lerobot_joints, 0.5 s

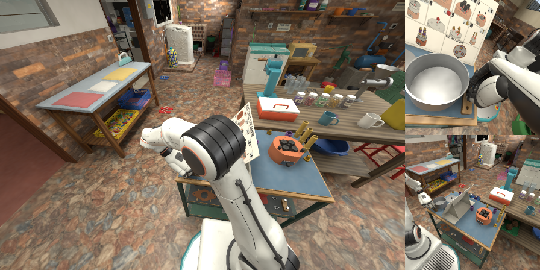R joints -52 31 99 -52 105 136, 412 287 54, 12 -8 -99, -30 -95 4, 6, tips 21 52 176, 34 82 178, 9 78 177, -14 60 80, -31 59 73. Torso joints 420. Base. Camera 22 169 730, 70 9 -71, 13 -99 0
{"j1.pos": -52.2, "j2.pos": 30.7, "j3.pos": 98.7, "j4.pos": -52.0, "j5.pos": 105.1, "j6.pos": 136.5, "grip.pos": 5, "thumb_x.pos": 21.1, "thumb_y.pos": 52.4, "thumb_z.pos": 176.5, "index_x.pos": 33.6, "index_y.pos": 82.4, "index_z.pos": 178.2, "middle_x.pos": 8.6, "middle_y.pos": 78.0, "middle_z.pos": 176.9, "ring_x.pos": -14.1, "ring_y.pos": 60.1, "ring_z.pos": 79.6, "little_x.pos": -31.0, "little_y.pos": 59.4, "little_z.pos": 72.6, "t1.pos": 420.4, "forward.pos": 0.0, "left.pos": 0.0, "turn_left.pos": 0.0}

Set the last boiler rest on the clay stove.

{"j1.pos": -50.6, "j2.pos": 23.3, "j3.pos": 99.0, "j4.pos": -58.3, "j5.pos": 114.4, "j6.pos": 127.2, "grip.pos": 0, "thumb_x.pos": 23.2, "thumb_y.pos": 64.0, "thumb_z.pos": 173.3, "index_x.pos": 32.7, "index_y.pos": 74.7, "index_z.pos": 175.4, "middle_x.pos": 8.7, "middle_y.pos": 75.2, "middle_z.pos": 176.0, "ring_x.pos": -14.3, "ring_y.pos": 61.7, "ring_z.pos": 79.1, "little_x.pos": -30.2, "little_y.pos": 58.9, "little_z.pos": 73.1, "t1.pos": 420.4, "forward.pos": 0.0, "left.pos": 0.1, "turn_left.pos": 0.0}
